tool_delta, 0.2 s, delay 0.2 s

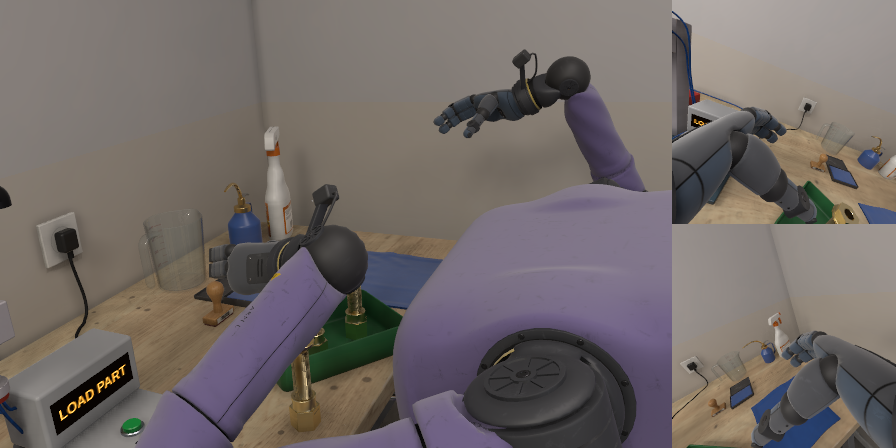R 202 214 1121, -81 53 -25, -29 1 96, 83, tips 17 -11 104, 26 92 107, 7 92 107. L -117 305 748, 0 48 88, 100 3 -1, 83, tips 17 11 104, 26 -92 107, 7 -92 107. Camera 532, -2 32 95, 100 6 0

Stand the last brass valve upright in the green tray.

R500500500 L477498481485498509476t500486501i500513500m500513500
